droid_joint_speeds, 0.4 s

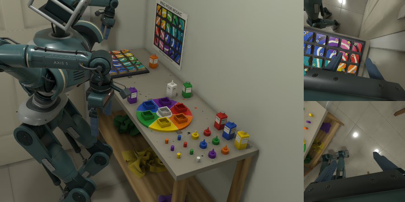R joints 1 130 6 102 131 -88 13, 361 -411 301, 0 0 -100, 0 -100 0, 110. L joints 62 141 -81 93 108 -94 -9, -9 641 165, -20 -15 -97, -63 78 2, 70. Torso joints 328. Base. Camera 661 -1218 923, -15 84 -53, 97 22 7

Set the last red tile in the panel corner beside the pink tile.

[0.00, 0.00, 0.00, 0.00, 0.00, 0.00, 0.00, 0.00, 0.22, 0.13, 0.03, 0.28, -0.07, 0.38, 0.17, 0.36, 0.000, 0.000, 0.000, 0.000]
